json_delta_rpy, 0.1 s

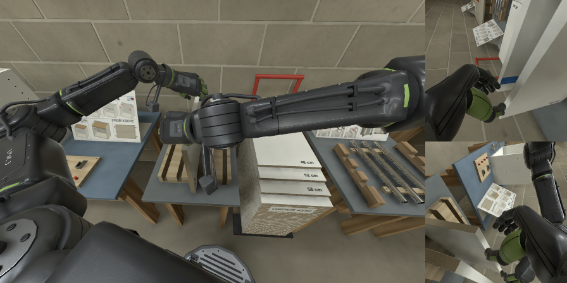R 346 215 345, 66 21 -72, -31 95 0, 44, tips 15 18 124, 21 77 125, 4 78 125, -13 77 122, -27 79 109. L 564 285 346, 65 20 -73, -30 95 -1, 31, tips 15 -25 123, 21 -71 125, 4 -72 125, -12 -72 121, -27 -74 109. Base. Head 21 46. Camera 97 31 633, 65 24 -72, 35 -94 0

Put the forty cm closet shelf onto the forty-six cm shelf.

{"right": {"position": {"x": 3.3, "y": 0.7, "z": -13.7}, "grip": 0.39, "thumb": {"thumb_x": 0.1, "thumb_y": 1.6, "thumb_z": 0.1}, "index": {"index_x": 0.0, "index_y": -2.4, "index_z": 0.0}, "middle": {"middle_x": 0.0, "middle_y": -1.5, "middle_z": 0.0}, "ring": {"ring_x": 0.0, "ring_y": -2.3, "ring_z": 0.0}, "little": {"little_x": 0.0, "little_y": -2.4, "little_z": 0.0}}, "left": {"position": {"x": 3.2, "y": 0.3, "z": -13.6}, "rotation": {"roll": 0.1, "pitch": -0.1, "yaw": -0.2}, "grip": 0.24, "thumb": {"thumb_x": 0.2, "thumb_y": -1.1, "thumb_z": -0.5}}}
